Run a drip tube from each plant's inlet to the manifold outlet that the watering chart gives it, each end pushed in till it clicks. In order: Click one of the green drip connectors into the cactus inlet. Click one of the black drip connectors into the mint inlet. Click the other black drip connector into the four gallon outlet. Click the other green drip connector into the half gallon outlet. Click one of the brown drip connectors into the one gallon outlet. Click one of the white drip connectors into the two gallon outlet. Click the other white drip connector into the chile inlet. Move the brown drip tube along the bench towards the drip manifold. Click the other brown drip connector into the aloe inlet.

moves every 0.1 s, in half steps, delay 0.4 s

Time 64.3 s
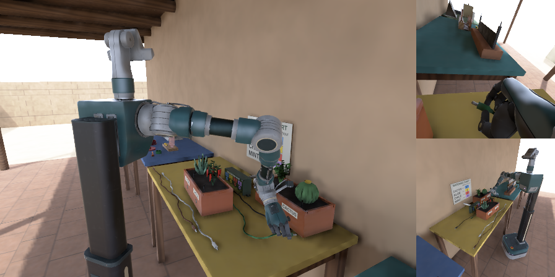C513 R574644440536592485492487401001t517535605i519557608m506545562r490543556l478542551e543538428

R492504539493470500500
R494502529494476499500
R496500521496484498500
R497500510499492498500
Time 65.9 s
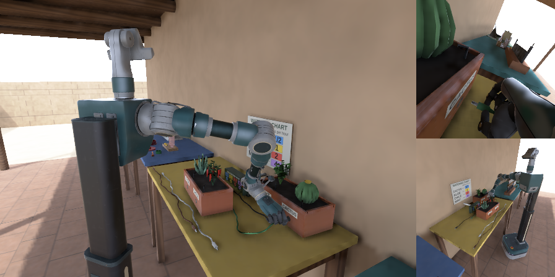C513 R576648465535593489536476410001t517535605i519557608m506545562r490543556l478542551e543545443

hold
hold
R502496503499500498500
R508496507
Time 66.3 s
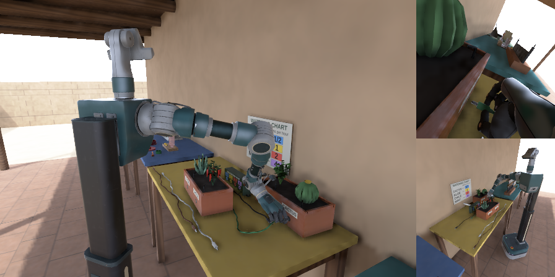C513 R577648467533594489536476410002t518535605i519557608m506545562r490543556l478542551e543545446

R510496507
R510498503
R506502498
R502504496
R497502500
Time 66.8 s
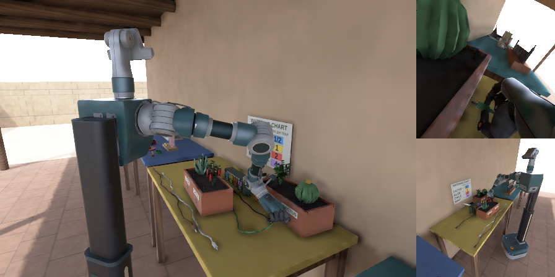C513 R578648468534593488536476410002t518535605i519557608m506545562r490543556l478542551e543546446

R495498506
R495492506
R497486502
R501490494
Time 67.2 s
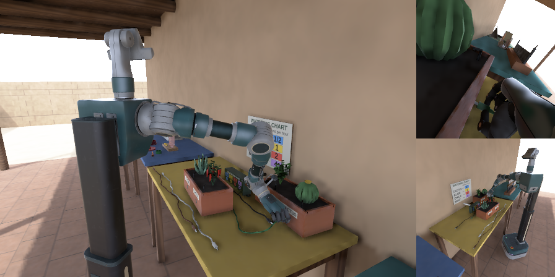C513 R580649468534593488536476410002t518535605i519557607m506545562r490543556l478542551e542546447

R503498490
R502506493
R499508498
R498504501
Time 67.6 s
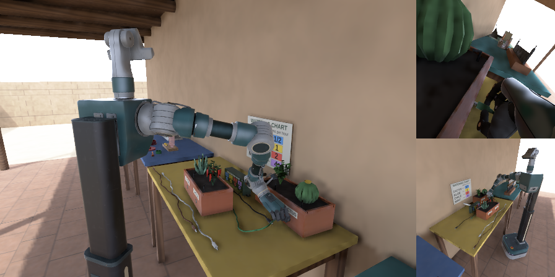C513 R579647469533594488536476410002t518534605i519557608m506545562r490543556l478542551e543546447

R498496504
hold
R498496501t503514494
hold
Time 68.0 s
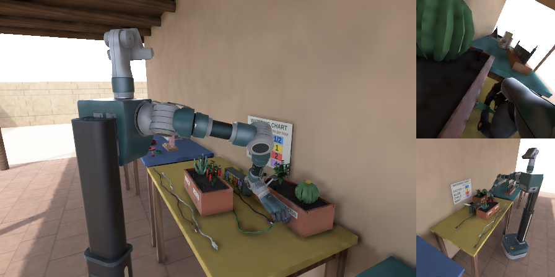C513 R580649468534593488536476410002t518535605i519557607m506545562r490543556l478542551e542546447

hold
R502498499
R504500499500498500500
R507500500
